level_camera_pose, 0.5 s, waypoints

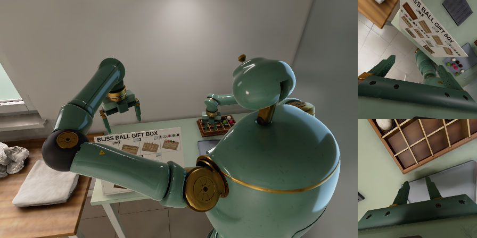R 170 806 943, 0 100 0, 100 0 -9, 42. L -223 458 582, 0 100 0, 81 0 58, 110. Base. Camera 891, -2 61 79, 100 3 0
R543702486500600500600500491042 L444614395500600500581500558110 B500500500

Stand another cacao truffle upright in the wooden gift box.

R535702463500600501596499529042
